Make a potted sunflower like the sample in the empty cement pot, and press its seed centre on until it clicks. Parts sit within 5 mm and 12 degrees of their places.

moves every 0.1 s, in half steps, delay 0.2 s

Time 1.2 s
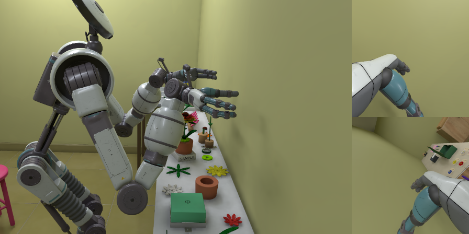C518 R550565492597497475476514404119t521486652i530630654m506630655e465663492 L533563598554494416416507446119t521513652i530370654m506370654e426659676

hold
R503500490498500493500 L494492513
R510498477496500483500 L484478537
R514484459494500474500 L480458554
R516466445492500469500 L482436558e516454564
R516446438492500469500 L491420548e538442557
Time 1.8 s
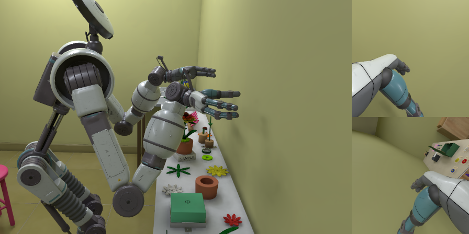C518 R552565489596489475477514404119t521486652i530630654m506630655e462663489 L531560603554494416416507446119t521513652i530370654m506370654e426658679

R515430436492500472500 L501410530e561438539
R512418439495500478500 L511408509e581436516
R510410448496500483500 L516406493e591434501
R507404458496500486500 L518408479e597430488
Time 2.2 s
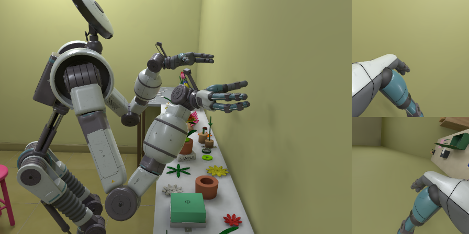C518 R555551476592468477480513403119t521486652i530630654m506630655e459660479 L530543612554494416416507446119t521514652i530370654m506370654e433646690

R504402464498500490500 L519412466e596430477
R502398476 L512420458e587434469
R500394484 L505432454e575440467
R498400509502500507500 L500450460e557454470
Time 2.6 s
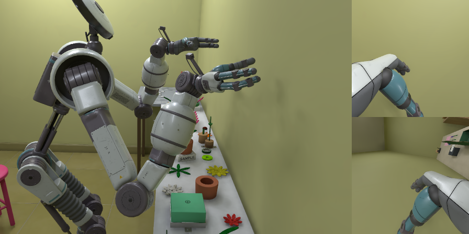C518 R557530467589459478482513403119t521486652i530630654m506630655e470651473 L533524606554494416416507446119t521513652i530370654m506370654e453632689

R494408534503500515500e596392477 L498464472e541466477
R488432561505500522500e595396500 L497476485e525478487
R483470578507500529500e600438577 L498490493
R481504587508500533500e594478639
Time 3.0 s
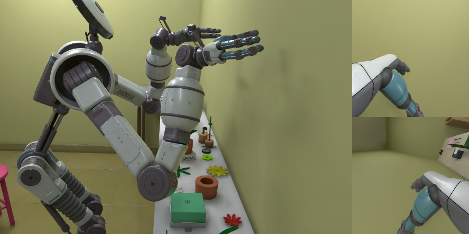C518 R556510471591466476480514403119t521486652i530630654m506630655e490632469 L533514599554494416416507446119t521514652i530370654m506370654e466622683

R482522582507500532500e571496650
R484528565506500526500e546502631
R485526542506500521500e527506607 L498500499
R489520522504500514500e514508573
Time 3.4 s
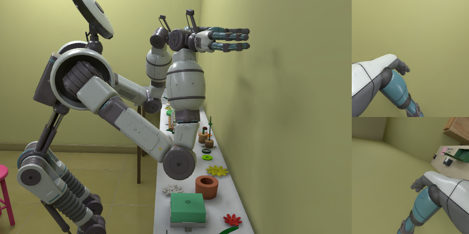C518 R552512488596489475477514404119t521486652i530630654m506630655e509624491 L533513599554494416416507446119t521514652i530370654m506370654e468620682

R495510509
hold
hold
hold
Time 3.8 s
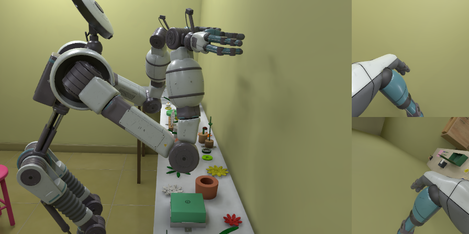C518 R550515493597497475476514404119t521486652i530630654m506630655e512625507 L533513598554494416416507446119t521514652i530370654m506370654e467620682

R498494499e498500514 L498494499e503504484
R497480497501500498500e498492543 L496478499e509506452
R496462499e495478561 L494460498501500498500e509496431
R494448498500500497500e489464565 L494446498e504482427
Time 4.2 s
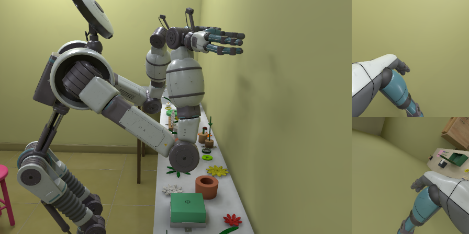C518 R550515492597497475476514404119t521486652i530630654m506630655e513625508 L533512598554494416416507446119t521514652i530370654m506370654e468621681

R494438498500500497500e489452562 L494436498500498497500e503468429
R496444499e486452551 L496442499e497466439
R496454499e479458537 L498452499e488468456
R498458499e474462530 L498458499500500500500e483468462
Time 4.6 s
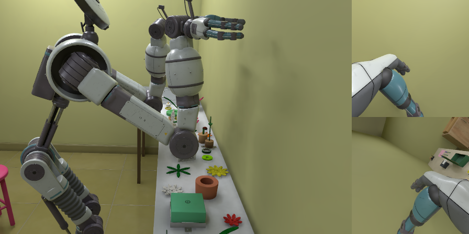C518 R549502492597496476476515404119t521486652i530630654m506630655e512617521 L531499598554493416417509446119t521514652i530370654m506370654e469616666

R500458500e471462531 L498458499e480466462
R500460500e467462532 L500460500e477468459
R502466501e460468534 L502466501e471472457
R506476502e452474535 L506478502e464478456
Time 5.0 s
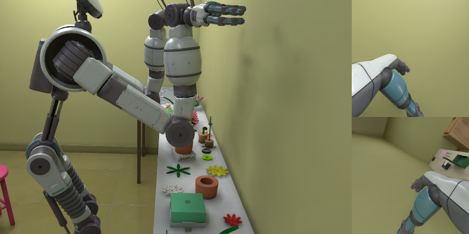C518 R549493492597496475476515404119t521486652i530630654m506630655e507607529 L531489597554493416416509446119t521514652i530370654m506370654e466609657

R510494503500500503500e450490534 L511498502499500504500e461492456
R512510505499500504500e467502527 L515512505e476506464
Re487508515 L510512503e494510479
hold
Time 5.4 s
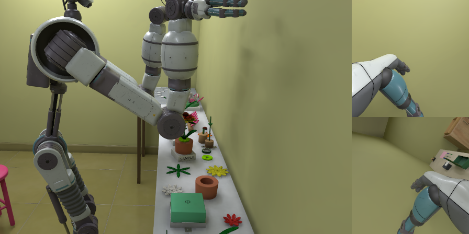C518 R550488492597497476476515404119t521486652i530630654m506630655e498602536 L532486598554494416416508446119t521514652i530370654m506370654e459604648

hold
hold
R497498500
L496498499i501500500
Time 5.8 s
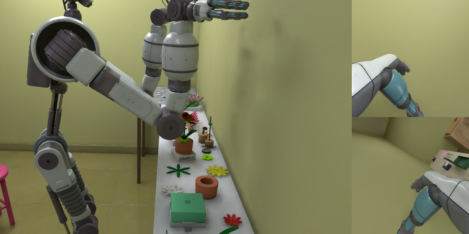C518 R551490492597497475476514404119t521486652i530630654m506630655e496603538 L534487598554494416416507446119t521514652i530370654m506370654e458606646

Li502500500m501500500
Li503500500m503500500
hold
hold
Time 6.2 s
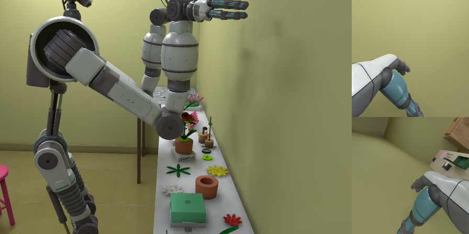C518 R551490493597497475476514404119t521486652i530630654m506630655e496603538 L533487598554494416416507446119t521514652i531371654m506370654e458606646

hold
Li501500500
hold
R501508493497500503500e498508477 L502508507503502500500t500498501i500505501m500503500e491502526
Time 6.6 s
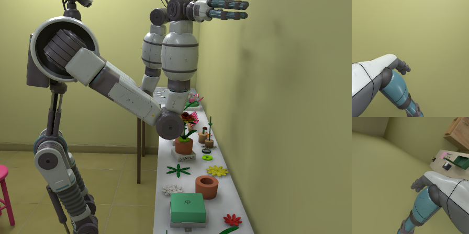C518 R551490492597497475476514404119t521486652i530630654m506630655e496603538 L533487598554494416416507446119t521514652i533371654m509370654e458606646

R503532479492498512500e488526424 L506532524511506493500t500494501i500509501m500506500e463512589
R506554463486496520500e473544408 L510558540519512487500t500491501i500511500m500509500e432520634
R505570451484496525500e460554439 L514574551523516485500t500489501i500511500m500510500e418524630
R503574447482496527500e454554455 L513576556526518485500t500489501i500510500m500511500
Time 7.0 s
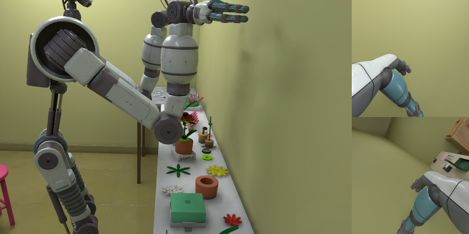C518 R551495489597502476476509403119t521486652i530630654m506630655e495605531 L534492601551497414415512449114t521511652i533378655m509374654e455607654

R503578447482496530500e449552446 L513580556529520485500i500510500m500511500
R503578444481496531500 L514580551530520486500i500511500m500511500
R501572443482496530500 L514576549530518489500t500499498i500511500m500511500
R499572446484496531500 L515578550531518492500t500495499i500511500m500511500
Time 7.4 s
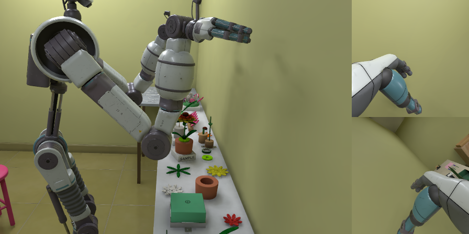C518 R552512478596519478479492403119t521486652i530630654m506630655e486617518 L537509612540510409412530464088t522497655i533391655m509388654e438611678

R498566451484496531500 L515576553531520495500t500492499i500511500m500511500e457478566
R496560455484496531500 L514574557531520495500t500490500i500511500m500511500
R497558458485496532500 L514576557532520496500t500489500i500511500m500512500
R495554459485496532500 L513574559531520498500t500489500i500505500m500512500
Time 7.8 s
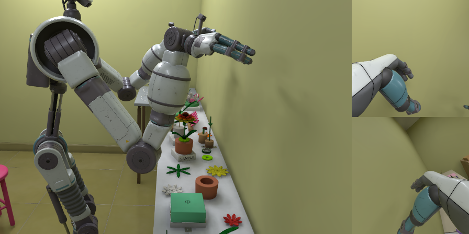C518 R552527467590537478486475404119t521486652i530630654m506630655e475625505 L539526622529529409410542485068t522492653i533405655m509401655e426606695

R494548464485498532500e471508460 L512574560531520498500t500489500i500504500m500505500
R492544469485498532500e482508487 L512578560531520498500t500489500i500502500m500504500
R492538475485496532500e492508509 L513580561531520498500t500489500
R493538481485496532500e497508519 L512586560533520499500t500496499i500504499m500505499
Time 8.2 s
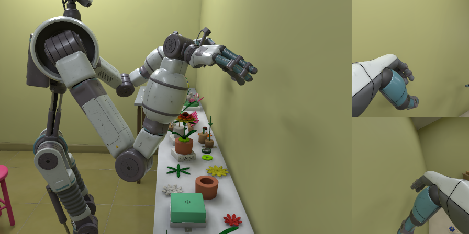C518 R550539459580554475496463407119t521486652i530630654m506630655e467628494 L542543634517548414411545508045t522479653i533413655m509413655e422602703

R493534484485496532500e499508520 L510588556531520498500t499500500i500501500m501501500
R489534485484496531500e495506512 L508590549532520496500t500499500
R488534487484496531500e488506487 L508590543532520496500t500494500i500501500m500502500
R488534487484496531500e479504466 L506592539532520496500t501483496i499507498m499507497
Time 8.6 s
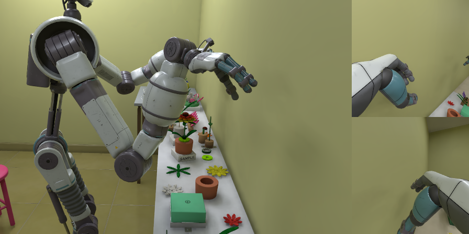C518 R548548454566569471509454412119t521486652i530630654m506630655e466629497 L544562647507566425415543530036t521473653i533416654m509416654e422598705

R486532485484494531500 L504594532531520495500t500499500i500499500m500499500
R485536487485494530500 L503594527531520495500
R484540489484496531500 L504600520531520495500t499507502
R484538489485496530500 L503596515531520495500
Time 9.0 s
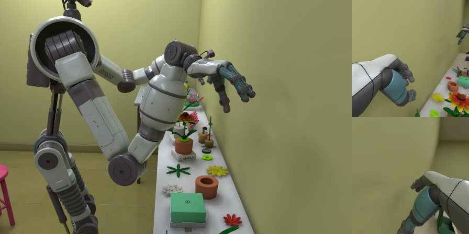C518 R544556451550578464524447419119t521486652i530630654m506630655e461630491 L545583656500581441423537551025t522464652i533418654m509418653e424596706

R485538487487496528500 L502598510531520495500
R486534488489496525500 L500600506529522493500
R489526491492496519500 L500600500531522492500
R494518495494498513500 L500600497531520492500
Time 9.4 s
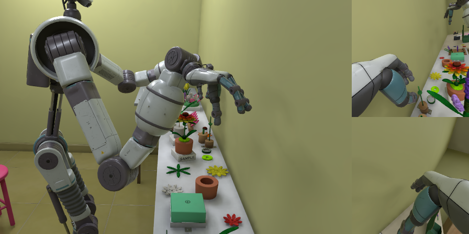C518 R540564448534583456538445426119t521486652i530630654m506630655e454632483 L545605659496592460433527569034t521469653i533415654m509415654e425596705

R497508497 L498598493531520495500
L498598490529520493500
L499592489528520492500
L496582489525518495500
